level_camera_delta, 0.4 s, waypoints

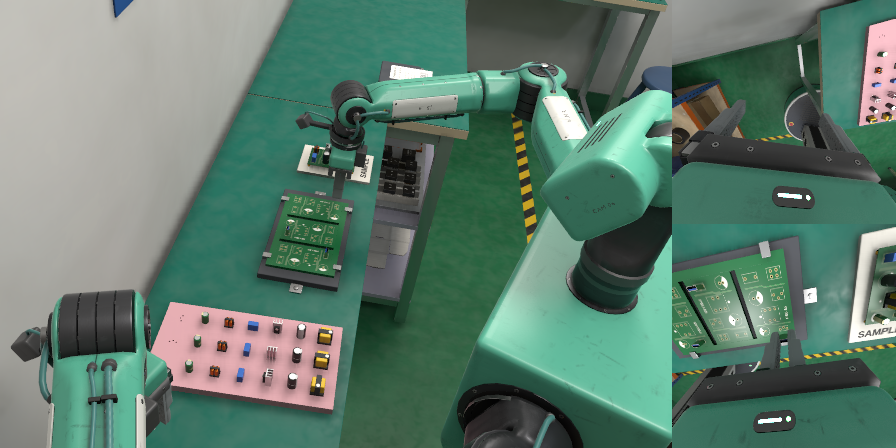R 99 849 1095, -1 100 0, 13 0 99, 12. L -159 691 386, 0 100 0, 49 0 87, 110. Camera 915, 7 65 76, 99 -11 0

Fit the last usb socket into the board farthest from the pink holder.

R500514499500500500488 L500500500
